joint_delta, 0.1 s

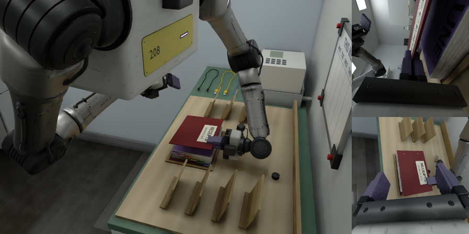R joints -34 -3 -89 105 -39 -48 150, -92 275 285, 20 81 -55, 88 10 47, 94. L joints 15 46 -80 80 103 -105 -56, 76 300 95, -99 -15 -4, 5 -7 -100, 2. Torso joints 615. Base. Camera 364 -507 721, -40 75 -52, 89 46 -2

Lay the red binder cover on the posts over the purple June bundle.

L500492499484499496495498 B500500500
